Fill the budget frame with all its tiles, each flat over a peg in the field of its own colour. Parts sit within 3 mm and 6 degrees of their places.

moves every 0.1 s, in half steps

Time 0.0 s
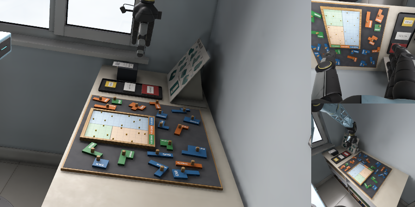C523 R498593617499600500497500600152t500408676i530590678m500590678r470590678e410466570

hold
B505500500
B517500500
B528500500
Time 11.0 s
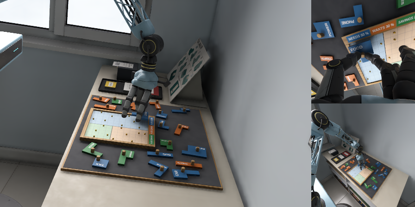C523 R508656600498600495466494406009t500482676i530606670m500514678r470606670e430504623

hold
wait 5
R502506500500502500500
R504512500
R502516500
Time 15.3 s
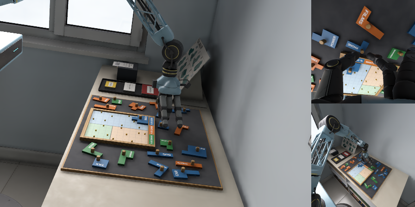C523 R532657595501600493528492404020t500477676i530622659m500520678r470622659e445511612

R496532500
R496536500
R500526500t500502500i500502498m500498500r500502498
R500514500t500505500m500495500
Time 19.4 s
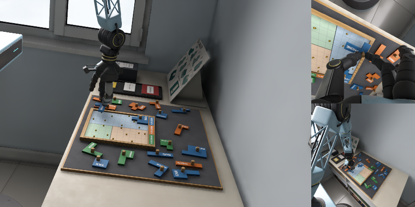C523 R467653605497600505460494591009t500483676i530605671m500514678r470613667e438478567

R494516500
R498510500500498500500
hold
R500500500
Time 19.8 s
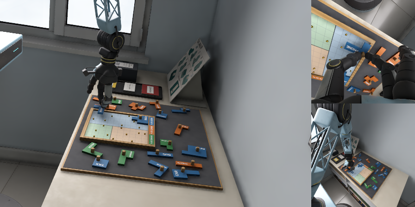C523 R466656605497600505457494590009t500483676i530605671m500514678r470613667e439480568

hold
hold
hold
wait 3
R500506500500498500500
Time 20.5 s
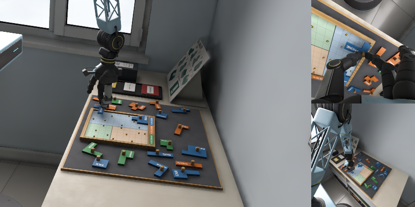C523 R466656605497600505457494590009t500483676i530605671m500514678r470613667e439480568

R498514500502496500500
R498518500
R498514500
R500512500
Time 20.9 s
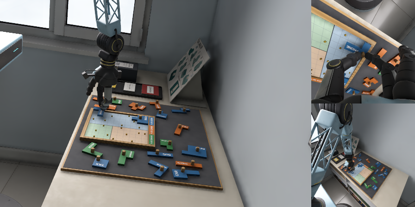C523 R466659605497600506455494589009t500483676i530605671m500514678r470613667e441482568

R500510500
R500510502
R500506504t500503499m500496499
R500504502t500501500m500499500r500501500
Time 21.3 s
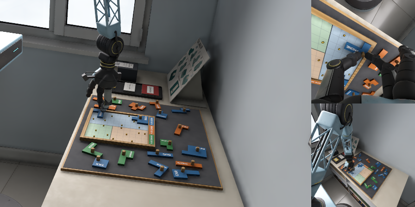C523 R466661606497600506455494589009t500482676i530605671m500515678r470613667e442483569

R500502500t500499500m500501500r500501500
R500502500
Rt500499500
Rt500499500m500501500r500499501
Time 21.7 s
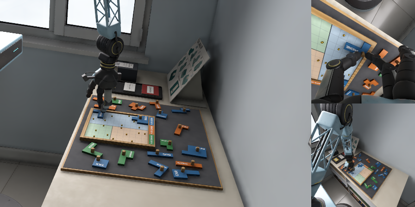C523 R466661606497600506455494589011t500481676i530605671m500516678r470613667e443483570

Rt500497500m500503500
Rt500495500m500504500
Rt500496500i500501499r500501499
Rt500499500i500510493r500506495
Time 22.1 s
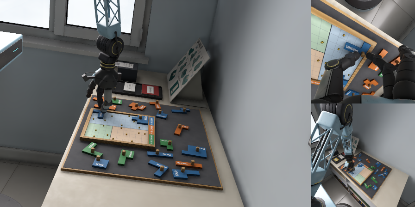C523 R466661606497600506455494589019t500477676i530605671m500519678r470613667e443483570

R500498500i500514490m500501500r500509493
R500490500i500514490r500509493
R500480500i500510492r500506495
R500470500i500506495r500503497
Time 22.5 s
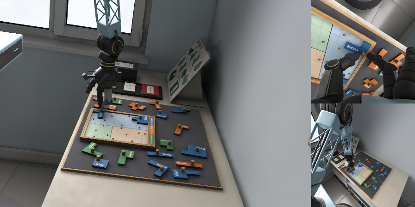C523 R466659606497600506455494589019t500478676i530621660m500520678r470622659e441482569

R500466502500498500500r500502498
R503472512500490500500i500502498r500502498
R507480530500480500500r500504496
R513492555500464500500
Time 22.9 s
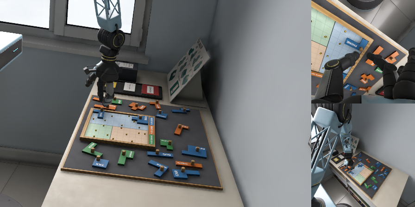C523 R467653608497600506449494586019t500478676i530624657m500520678r470622660e439479566

R520498579500448500500
R525500599498434500500
R527500609498426500500
R527500609500428502500
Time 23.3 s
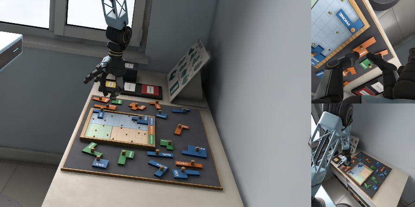C523 R471653627495600503418494557019t500478676i530624657m500520678r470622660e445486571

R525502597502436502500
R520508577502448500500
R513516557502462500500
R506518538502476500500
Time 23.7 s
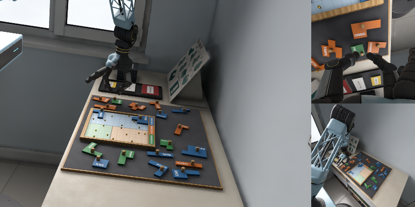C523 R475655643492600501403492522019t500478676i530624657m500520678r470622660e452496575

R505516520500486500500
R502508508
hold
R500500500
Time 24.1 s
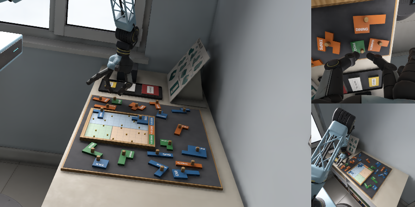C523 R476657646492600500402492516019t500478676i530624657m500520678r470622660e454499577

hold
hold
hold
hold
R500516498
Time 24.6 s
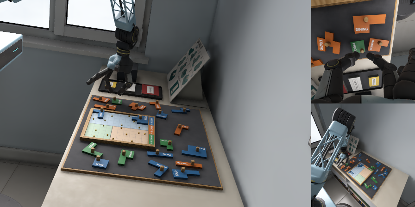C523 R476657646492600500402492516019t500478676i530624657m500520678r470622660e454499577

R502532500
R502538500
R502526502502500498500t500502500m500497500r500503497
R498514500t500505500m500494500
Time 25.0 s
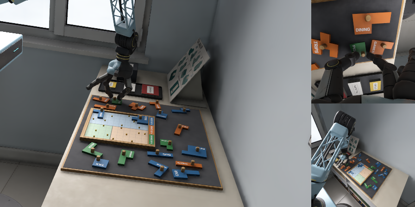C523 R476664646493600501401493516017t500478676i530624657m500519679r470621660e456503579

R498508498t500505500
Rt500505500m500494500
Rt500505500m500499499
Rt500501500m500497499
R500502500t500503498i500497503m500493497r500502498
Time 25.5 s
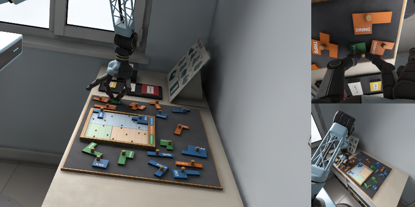C523 R476664646494600501401493516010t500483676i530624657m500516679r470621661e455503579

R498498500i500495505m500491497r500499501
R500490498t500504498i500493506r500497503
R500476498t500504499i500492506r500496503
R500464498i500492506m500494498r500496503
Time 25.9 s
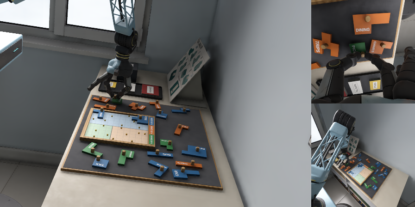C523 R476661646493600501401493516009t500482676i530616664m500514678r470616664e455501578

R498456492500508502500i500492506r500497502
R497454480500518502500i500492505r500496503
R496462460500536500500
R495474442500552500500i500496502r500496503
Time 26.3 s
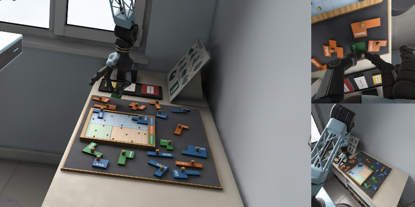C523 R476653641493600502406493533009t500482676i530607670m500514678r470612667e451494574

R493488426500570502500e465452484
R492496414500580502500e465456486
R492500410498586502500
R490500408498586502500
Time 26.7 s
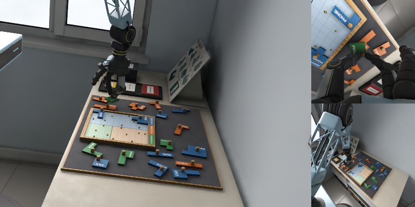C523 R474652624495600505438492578009t500482676i530606670m500514678r470610669e444485571

R492500408498586502500
R490500408498586500500
R490500408498586500500
R490500410498586500500
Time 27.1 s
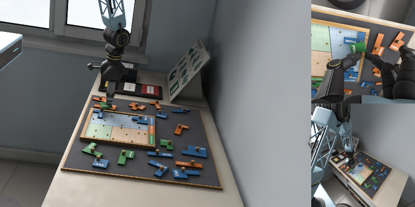C523 R472652606498600507494493600009t500482676i530606670m500514678r470610669e438478568

R490500408498584500500
R490500410498584500500
R490500410498586502500
R492500410498586502500
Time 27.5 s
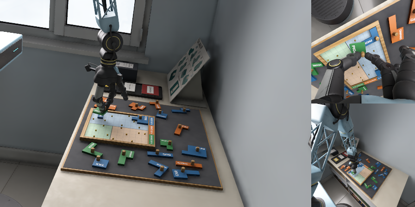C523 R471652587502600506552494585009t500482676i530606670m500514678r470610669e434474565

R492498408498586500500
R490500408498586500500
R490500410498586500500
R492500410498584500500
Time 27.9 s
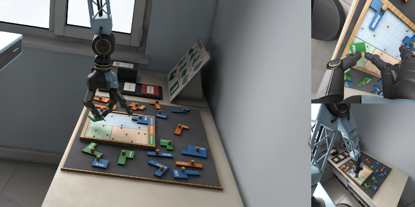C523 R469652569505600503592495539009t500482676i530606670m500514678r470610669e432472561

R492500416498578500500
R492500424498572500500
R493504440498558500500
R494506454498544500500
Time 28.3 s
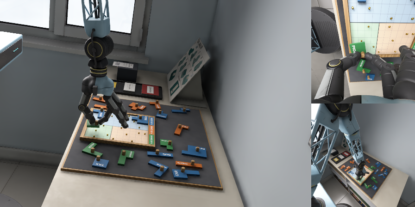C523 R467652555505600500600495493009t500482676i530606670m500514678r470610669e432472558

R497512470498528500500
R499518482498518500500
R500516492
R500508498
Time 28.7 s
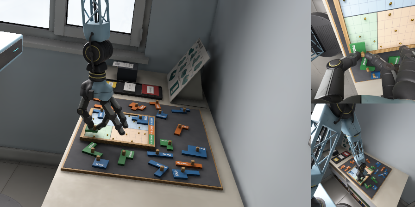C523 R467655551505600498598495482009t500482676i530606670m500514678r470610669e434474557

R500502498500500500500
hold
hold
hold
hold
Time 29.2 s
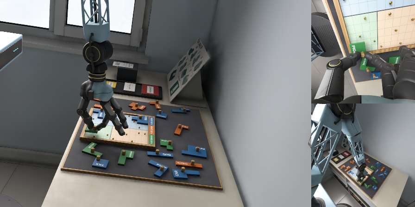C523 R467655551505600499598495482009t500482676i530606670m500514678r470610669e435474557

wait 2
R498508502
R498514502500500498500
R498518502
R498514500
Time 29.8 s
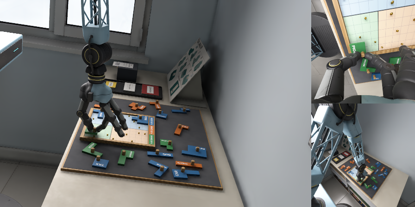C523 R467658552506600498598494482009t500482676i530606670m500514678r470610669e437476556

R500512500
R500510500
R498510500
R498508498i500499501m500495499r500501499
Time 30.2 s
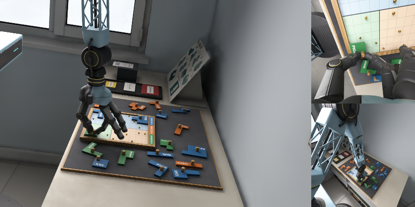C523 R467660552506600498598494482009t500482676i530606670m500514678r470610669e439477556

Rt500501500i500499500m500498500r500501500
R500502498t500499500i500500499m500500499
Ri500501499m500500499
Rt500499500m500501500r500499501
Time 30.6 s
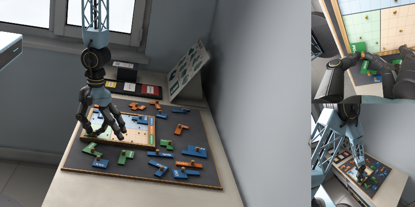C523 R467661551506600498598494482011t500481676i530606670m500516678r470611668e440478555

Rt500499500i500501500m500501500
Rt500496500m500503500
Rt500495500i500505497m500505500r500504497
Rt500497500i500511493r500509493
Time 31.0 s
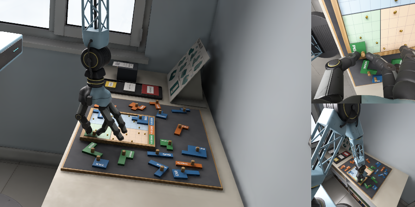C523 R467661551506600498598494482017t500478676i530608669m500518679r470611668e440478555

Ri500512492r500509493
R500498500i500511492r500509493
R500490500i500507494m500500499r500509492
R500480500i500505496r500505496
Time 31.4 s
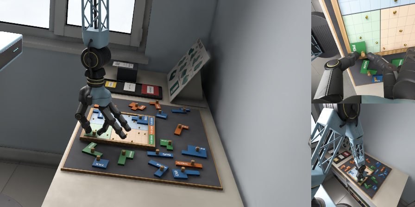C523 R467660551506600498598494482020t500477676i530622660m500521678r470621661e439477555

R500470500r500504496
R500468496
R503472482500498500500
R510480459
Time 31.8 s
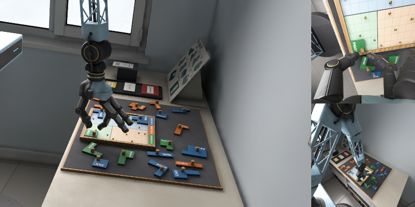C523 R467654550506600499598494482020t500477676i530624657m500521678r470624657e434473556

R519490427
R527498401500500500500
R531500382500498500500
R531504380
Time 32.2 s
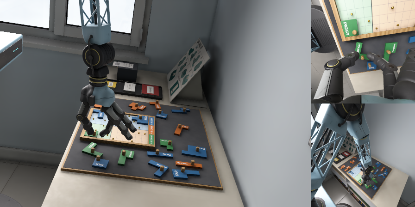C523 R472653532506600499598494483020t500477676i530624657m500521678r470624657e434473542

R527512399500498500500
R521520425
R514520453
R505516474
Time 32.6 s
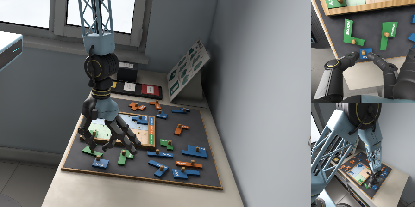C523 R476656516506600499599494484020t500477676i530624657m500521678r470624657e437477529

R503510488
hold
hold
hold
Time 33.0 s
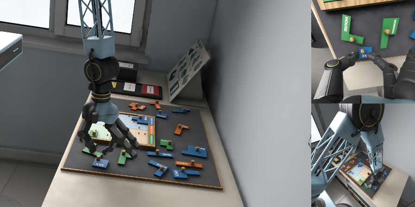C523 R477658514506600499599494484020t500477676i530624657m500521678r470624657e438478528

hold
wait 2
R500514500500500498500
R500526500
R498532500
